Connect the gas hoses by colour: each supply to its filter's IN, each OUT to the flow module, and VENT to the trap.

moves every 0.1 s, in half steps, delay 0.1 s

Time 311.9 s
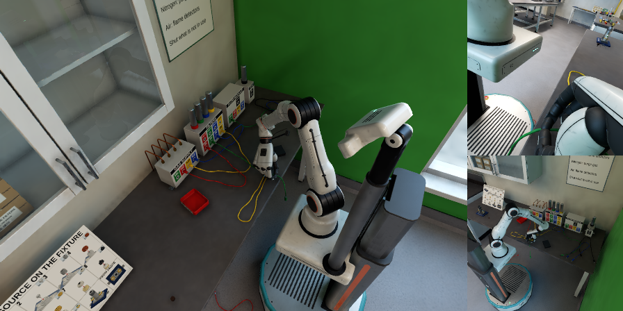C547 R533796481531594486459500409000t525557654i527572656m509564589r485562579l469559572e552667454

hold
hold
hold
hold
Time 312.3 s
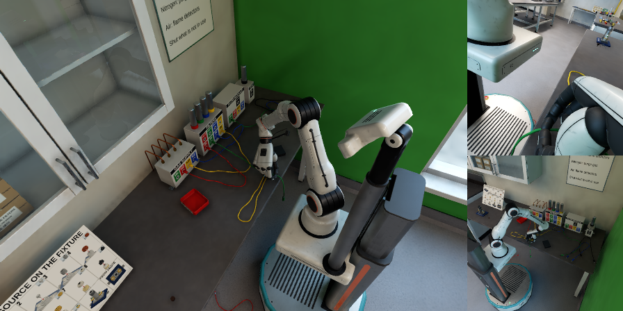C547 R533796481531594486459500409000t525557654i527572656m509564589r485562579l469559572e552667454

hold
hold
R493476501500502500500
R486450501500504500500
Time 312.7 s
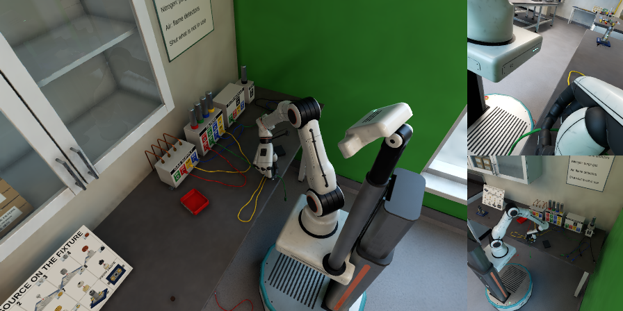C547 R533796481531594485459500409000t525557654i527572656m509564589r485562579l469559572e553667453

R480436503503506499500
R477434503501508498500
R475436504498508499500
R473436503498510499500
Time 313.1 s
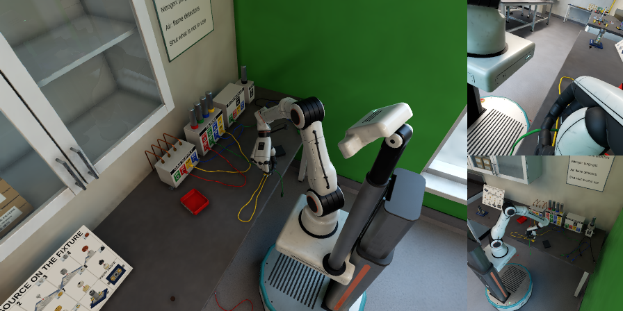C547 R529782482530594485454501411000t525557654i527572656m509564589r485562579l469559572e555662447

R471436502500512500500
R469436503500512500500
R467436502498514499500
R465438501498516499500
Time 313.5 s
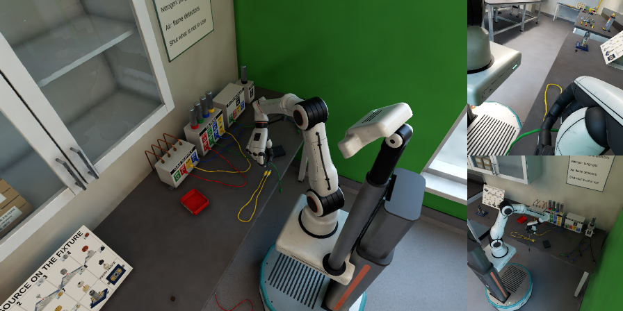C547 R523770482529594483448500415000t525557654i527572656m509564589r485562579l469559572e556660443

R462442502500516500500
R459444500500518500500
R455448495500522500500
R452452491500526500500
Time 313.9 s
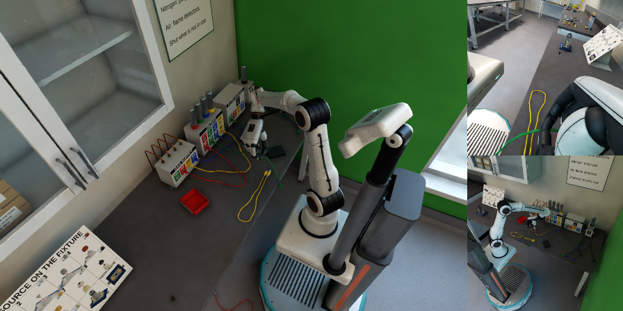C547 R515756483527594479438500422000t525557654i527572656m509564589r485562579l469559572e557658440

R448460486500528500500
R442466481500532500500
R439476477499536502500
R440486473501538503500
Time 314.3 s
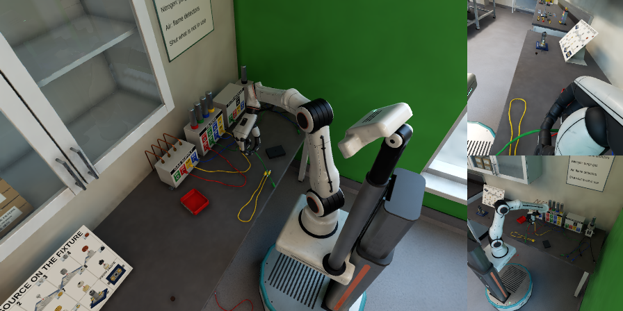C547 R503747480523594474422501437000t525557654i527572656m509564589r485562579l469559572e557656435

R441494471502538501500
R441500466502538501500
R442508465501540503500
R445512464502540504500
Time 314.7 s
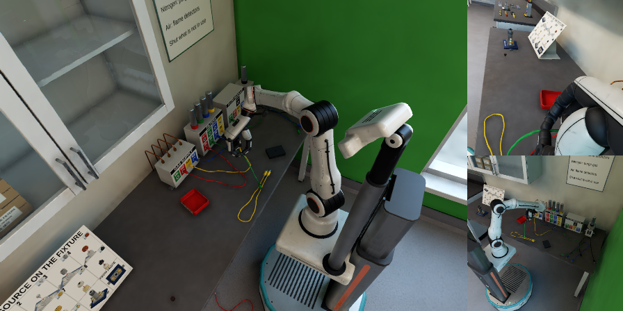C547 R488745472514594467406501465000t525557654i527572656m509564589r485562579l469559572e560653426

R446516462502538504500
R448522459502538504500
R456530456503538502500
R461538455503536502500
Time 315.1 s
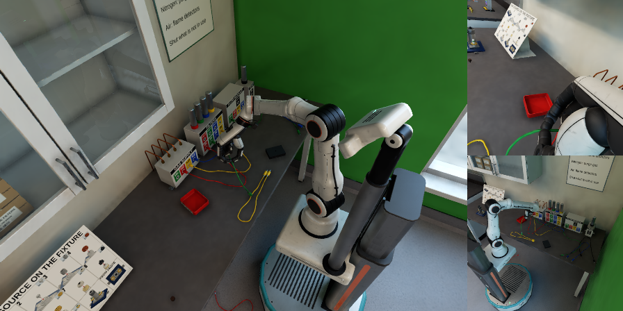C547 R475749464504594465400501492000t525557654i527572656m509564589r485562579l469559572e564651417

R467546456503532502500
R477554459503528502500
R486560469502524504500
R494566483501522503500
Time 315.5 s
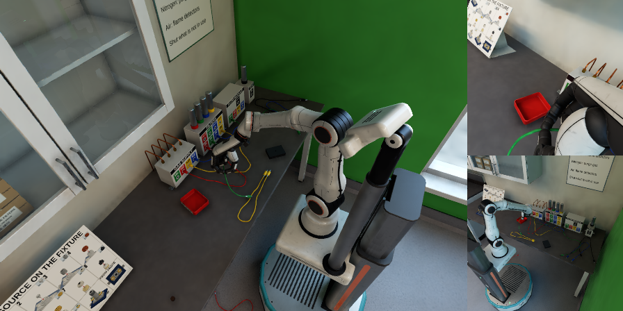C547 R469760455496594466401501515000t525557654i527572656m509564589r485562579l469559572e567650412

R501572498502518501500
R508572509502512501500
R513570517502508501500
R517568523502506501500
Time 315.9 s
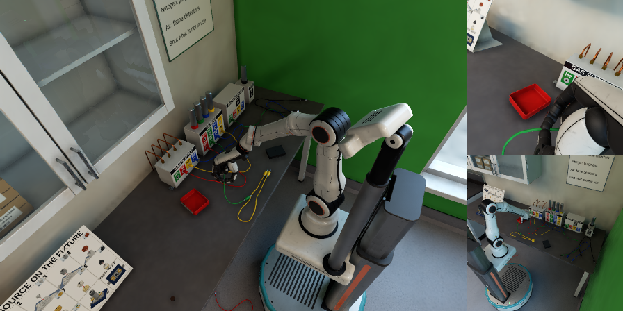C547 R469774456491594466403500526000t525557654i527572656m509564589r485562579l469559572e562651417

R516566525503504499500
R516566525503504499500
R516564525
R516562525502502501500
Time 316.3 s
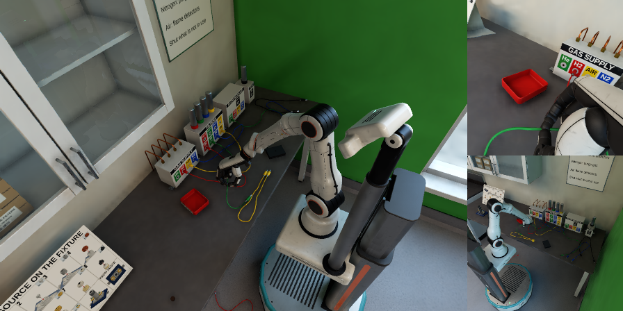C547 R472789461490594467404500529000t525557654i527572656m509564589r485562579l469559572e555654427

R515554522
R511544518500502500500
R506526510
hold
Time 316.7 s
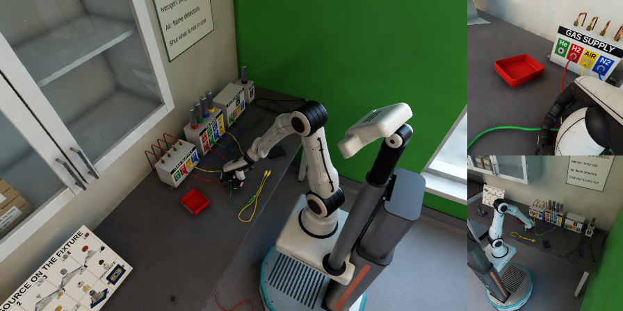C547 R475799466490594467404500530000t525557654i527572656m509564589r485562579l469559572e551657434

Rt505531480i507471478
Rt504527483i506474481m500500498r500501498l500501499
Rt503524486i505478485m500501496r500501497l500501498
Rt502520489i504481488
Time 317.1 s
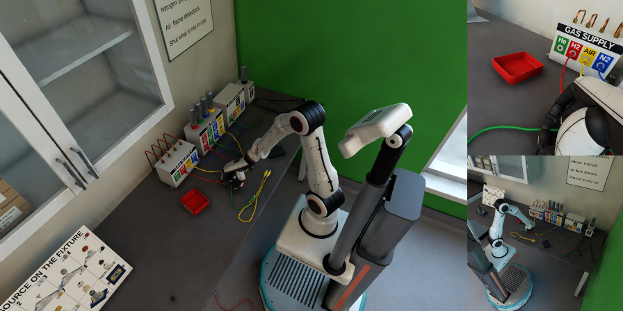C547 R475800466490594467405500530000t525557654i527572656m509564589r485562579l469560572e551658435

R501500498t501516492i503485491m500501499
R500500500m500499502r500500501l500500501
R500500500
R500500500m500499502l501499502
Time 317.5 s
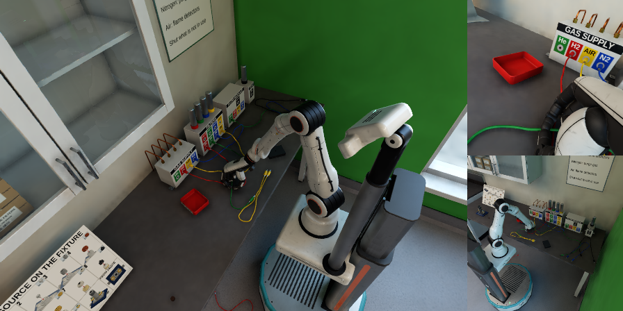C547 R475800466490594467405500530000t525557654i527572656m510564587r486562578l468560571e551658435

Rr500500501
Rm500500501
R492492502500496500500
R477478508500490500500
R465468512500484500500
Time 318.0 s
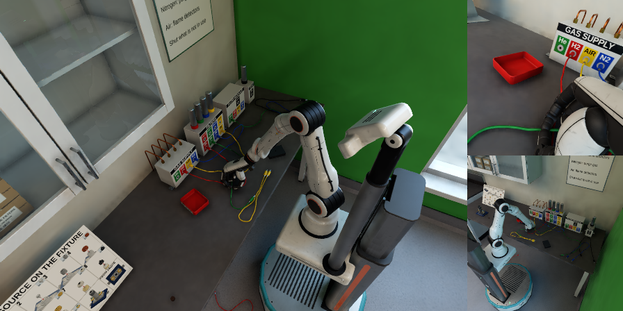C547 R474799467490594467404500528000t525557654i527572656m510564588r486562579l468559572e551658435

R458466517500478500500t502517490i503483489m500500501
R458470525500476500500t502516492i503485491
R461472533500474500500t502517490i503483489
R466482540500474500500t502521488i504480487
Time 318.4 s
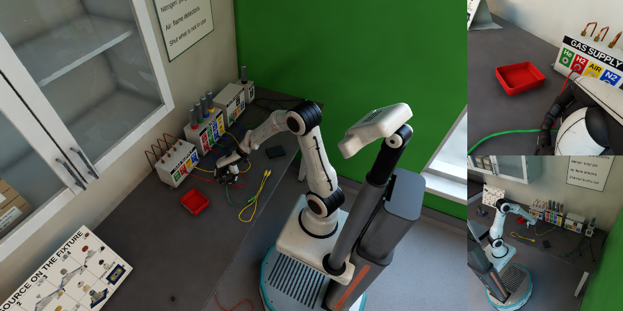C547 R465792471496594466401500511000t525557654i527572656m510564589r486562579l468559572e546661439

R472494546500474500500t503524486i505477484
R481506549499476502500t504527483i506475481
R491514552499480502500t504530480i506472478
R498520552500484500500t505533478i507470476
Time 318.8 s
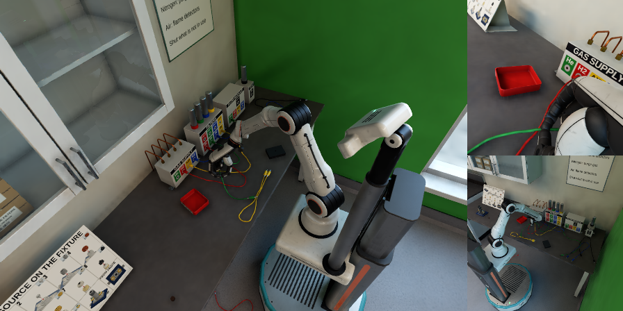C547 R461791482503594466400500492000t525557654i527572656m510564589r486562579l468559572e540669449

R503522548500486500500
R505524544499490502500
R507524541502492501500
R507518529
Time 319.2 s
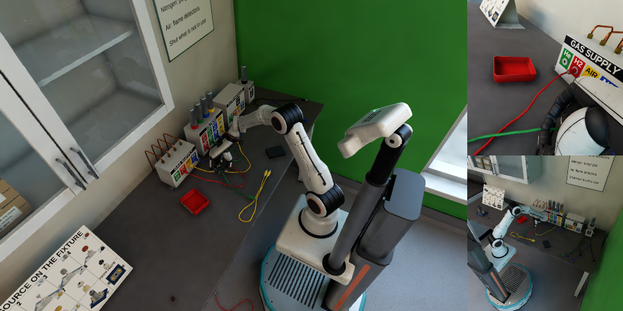C547 R461796491506594466402500482000t525557654i527572656m510564589r486562579l468559572e537676457

hold
R500500500500500500500t505531479i507471477
Rt504527483i506474481m500501498r499500498l500501499
R499498497t503524486i505477484m500501496r499501497l500501498
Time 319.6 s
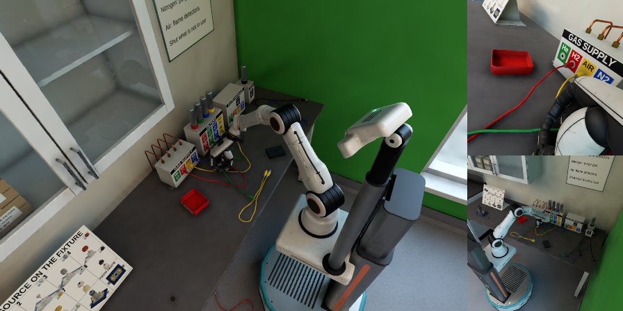C547 R462798496507594467402500480000t525557654i527572656m510564589r486562579l468559572e536679460

R493498505500496500500t502520489i504481488l500501498
R483496518500490500500t501516491i503484490m500500499
R476498526500488500500m500500501r500500501l501500501
R473496528500488500500t502519489i504481488m500499502l501499502
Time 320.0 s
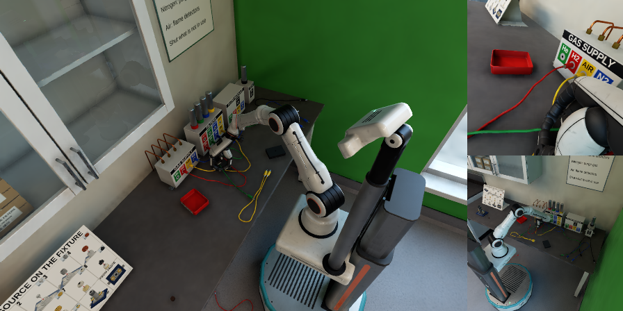C547 R460798498508594467403500475000t525557654i527572656m510565586r485562577l468561570e534684463

R479498520500490500500t502522487i504478485m500499502
R491498508t503526484i505476482m500499502r500499501
hold
R501498498502500501500t503522488i505479486m500501499r500501499l501500499
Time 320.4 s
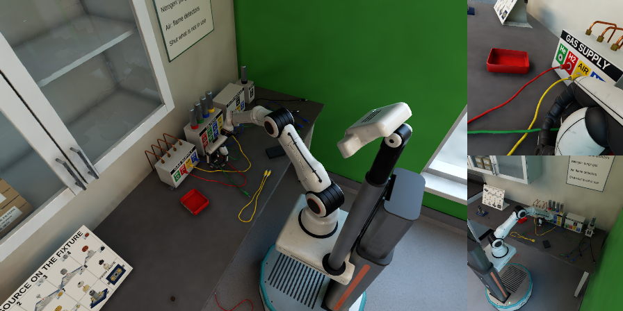C547 R456798502511594467405500470000t525557654i527572656m510564588r485561579l468560571e531688465

Rt502517490i504483489
Rt502515492i503486491m499500500r500501500l501500500
Rt501504496i501498496m500499503r500496504l501499504
Rt500492500i499511500m500498509r500497508l502496510
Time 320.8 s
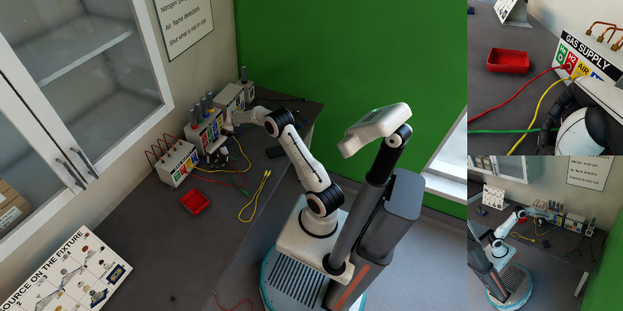C547 R456798502510594468405500470000t525557654i527572656m509564588r486561579l468559572e532688465

Rt499488502i498516501m500498515r500496513l502496512
Rt499487502i497516501r500498513
Ri498509501r500499510l500499505
Rt500498500i500502500m500500503r500500507l500500502
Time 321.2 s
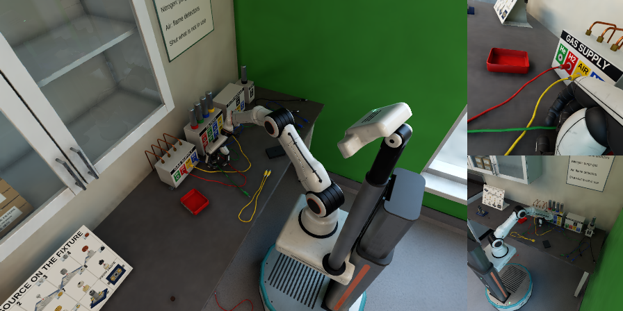C547 R456798502510594468405500470009t524545655i525589656m509562602r486557593l470555583e532688465

Ri500498500m500500503
hold
hold
R502484497r500500499
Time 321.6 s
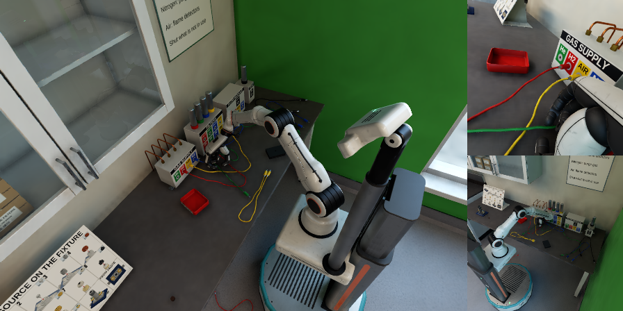C547 R456798502510594468405500470009t524545655i525589657m509562605r486557597l470555585e532688465

R507458492
R525436477500496500500r500500498
R552430453500492500500r500500498
R571442432498486499500r500500498
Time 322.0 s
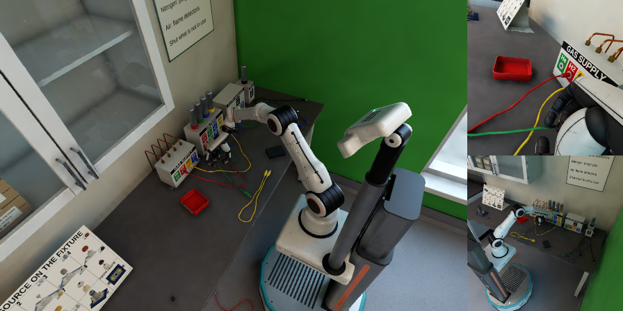C547 R462786497511594468405500467009t524545655i525589657m509562605r486557596l470555585e537678459

R578462415497480498500r500500498
R578482407495474497500
R580492400496470495500
R576508403496472495500
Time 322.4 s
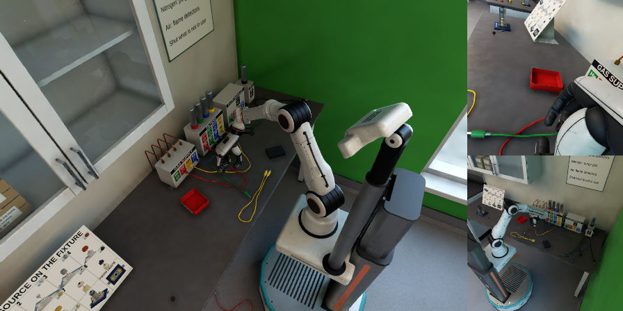C547 R478781481515594469411499454009t524545655i525589657m509562605r486557594l470555585e543668450

R569532411496474495500
R555550432496480495500
R531556462495488497500
R512542484497494498500
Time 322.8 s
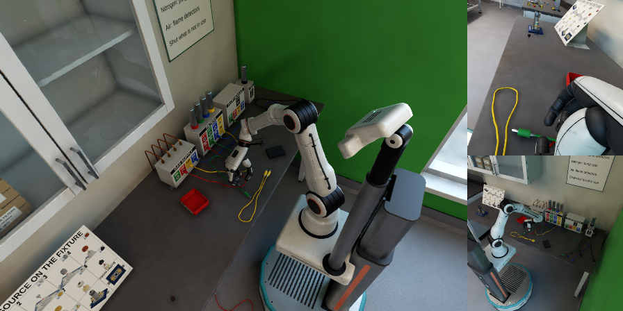C547 R491788465522593472420500440009t524545655i525589657m509562605r486557594l470555585e547663443

R503522495
hold
hold
R502506480500498500500
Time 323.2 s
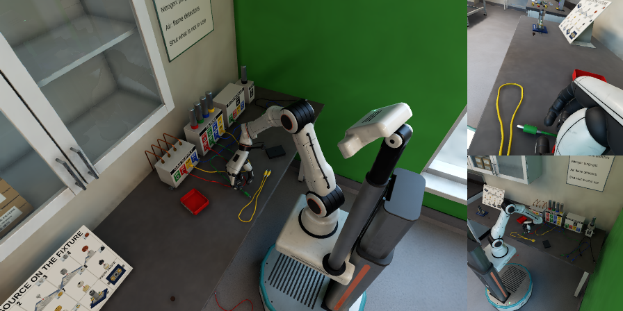C547 R492793464523593471421500439009t524545655i525589657m509562605r486557594l470555585e545665445

R505516464500494500500
R506528462500494500500
R502534471500496500500
R502536485
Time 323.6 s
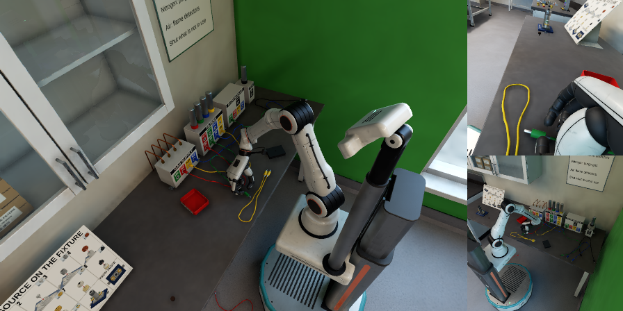C547 R493797458524593472423500436009t524545655i525589657m509562605r486557594l470555585e544665444

R501532494
R501518498
R499506497
hold
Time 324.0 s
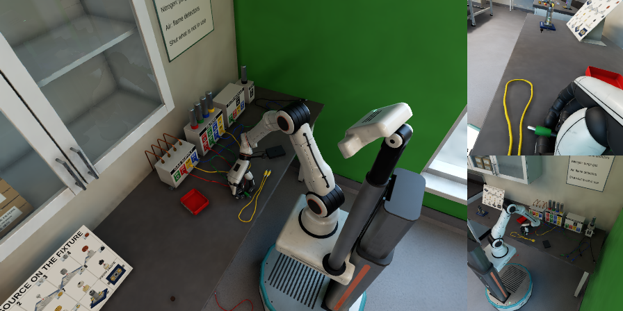C547 R493802456524593472423500436009t525545654i525588656m509562605r486557594l470555585e541667447

hold
R501504498t499502500i500498500
R501502498t499504500i500496500
hold
Rt500504500i501496500
Ri501496500
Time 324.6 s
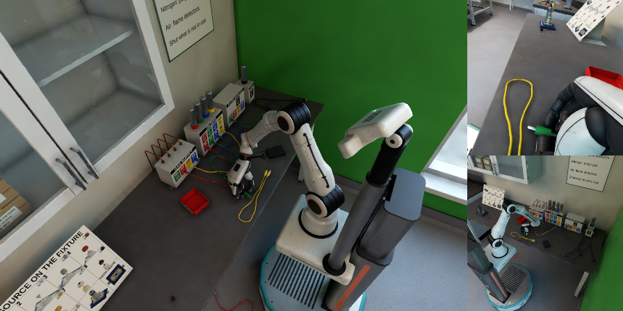C547 R493802456524593472423500436004t525548654i525584656m509562605r486557594l470555585e542667446

Ri501496500
Rt499503500i500496500
Rt500504498i500495497m500500499r500500499l500500499
Rt502517491i503483490m500500496r500501496l501501497
Rt504529483i506473481m500499495r500500496l501501496
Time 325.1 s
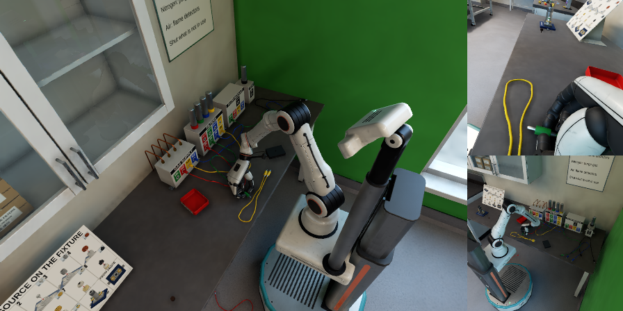C547 R493802456524593472423500436001t525550654i526581657m509562605r486557594l470555584e542667446

Rt503525486i505477485m500500495r500500496l501501496
Rt502522489i504480488m500500495r500500496l501501496
R498484499t502518492i503484492m500500496r500500496
R498456499t501514494i502487494m500500496r500501496l500501497
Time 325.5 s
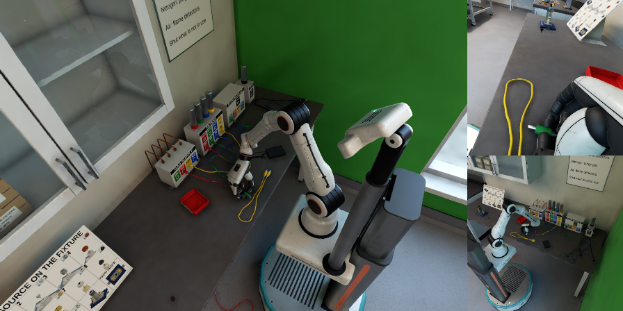C547 R493802456524593472423500436000t525551653i527580655m509562598r486557588l470557579e542666446

R496426500501502498500m500500496r500501496l500501497
R488402498502506497500t502516492i503485492m500500496r499501496l500501497
R475392495501512494500t503520490i504481489m500500496r499501496l500501497
R461392492504518489500t503523488i504479487m500501496r499501496l500501497
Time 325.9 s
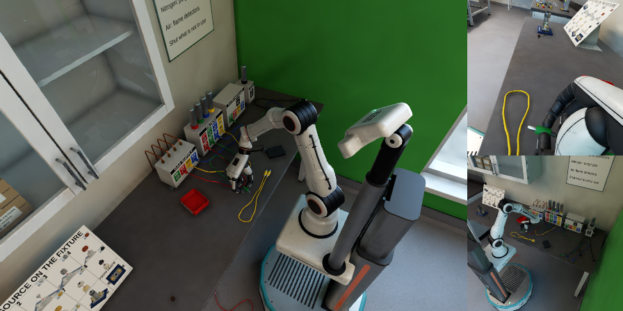C547 R492788456524593472422501438000t525551654i526580656m509562594r486558584l470558576e547661439

R448400494506528485500t504526486i505476485
R441406494508540486500t505529483i506473482m500502498r500502498
R443422500510548487500t505532480i506470479
R446438506510554490500r500502499
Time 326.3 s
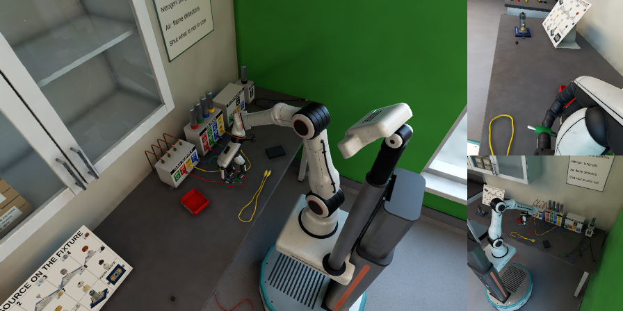C547 R480763455526592471409513460000t525552654i526580655m509564590r486559580l469559573e555654424

R448458510511556493500i507471480
R452470512511556493500
R458478513511556493500
R460484514511558493500
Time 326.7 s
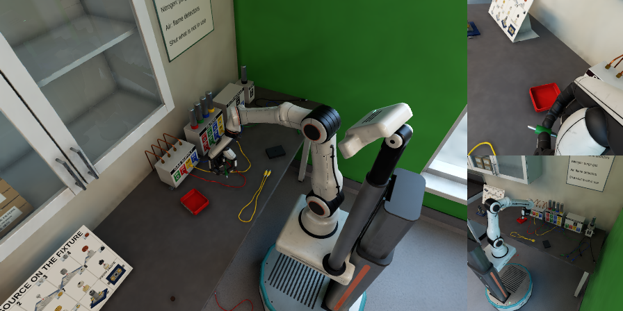C547 R471755457521592468402521496000t525552654i526580655m509564589r486560580l469559573e559652418

R464490514511558493500
R467494513510558494500
R471496511511556497500
R473498510510554499500
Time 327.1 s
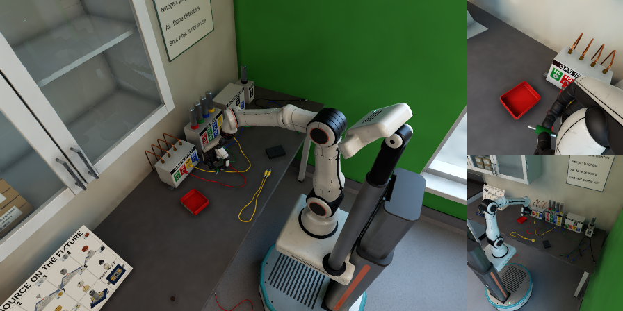C547 R462752460513593466412526539000t525552654i526580655m509564589r486560579l469559573e562651414

R476502509509552500500
R482504508509552500500
R485506505509550500500
R487506506508548502500
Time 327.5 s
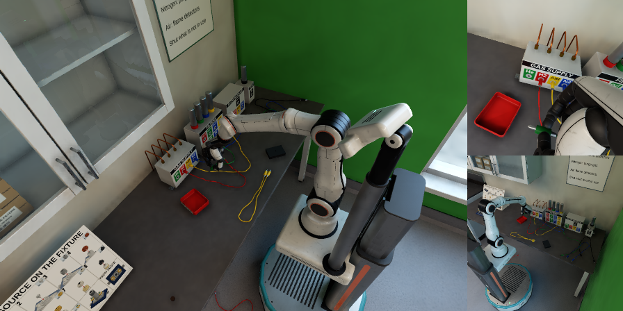C547 R456752462498595469439523576000t525552654i526580655m509564589r486560579l469559573e565650410

R487510506508546502500
R488512505511548501500
R489514503512548500500
R487516502512550500500
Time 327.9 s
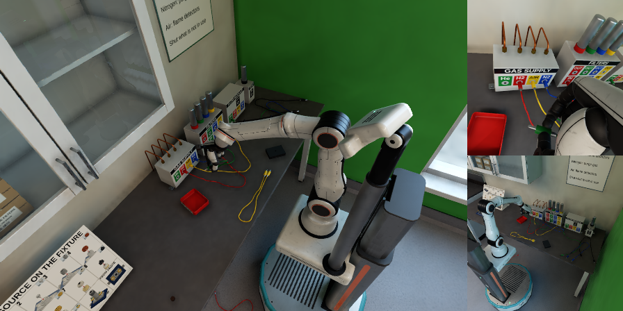C547 R452754464486596477470517594000t525552654i526580655m509564589r486560579l469559573e564650409

R483522502515556502500
R477528501517558503500
R469538498517558503500
R458550492520556502500
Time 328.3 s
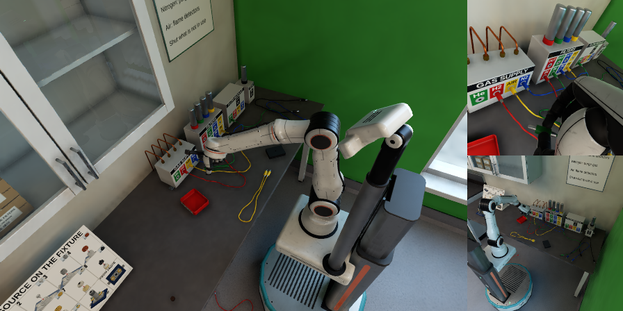C547 R448758465477597495511508599000t525552654i526580655m509564589r486560579l469559573e552652410

R446568485521548503500
R435582484522538506500
R427588491519528506500
R422584504518520505500
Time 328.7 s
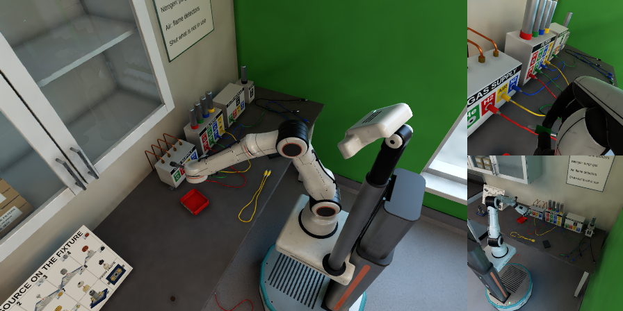C547 R437771464475596516541496591000t525552654i526580655m509564589r486560579l469559573e532660410

R417572524510512503500
R418558539503504502500
R432538542
R450520531
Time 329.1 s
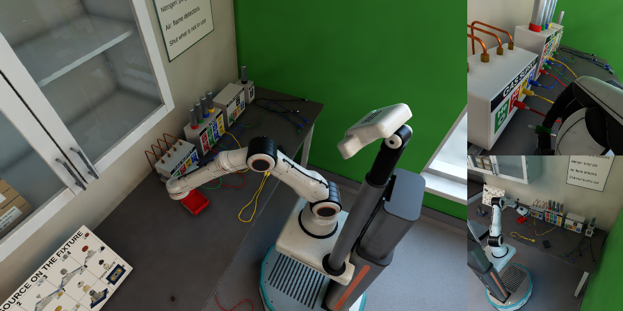C547 R417788469476593526551489585000t525552654i526580655m509564589r486560579l469559573e506681413

R473506519
hold
hold
Rt505528483i506474484m500500499r499502499l500501499
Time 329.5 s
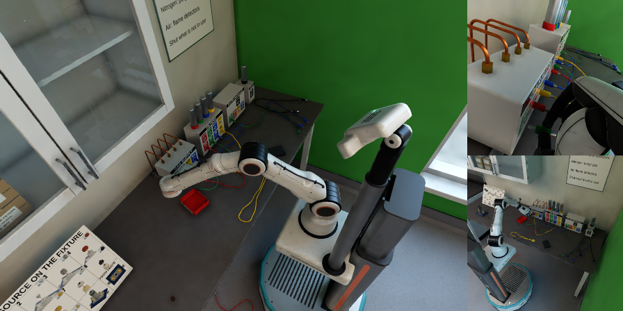C547 R412789473476593526551489586000t525552654i526580655m509564589r486560579l469559573e504684414

Rt504525486i505478487m500501497r499501497l500501498
Rt503521488i504481489m500501496l500501497
Rt502517491i503485492r500502497l500501498
R502498501t502514492i503487493m499500500r500502500
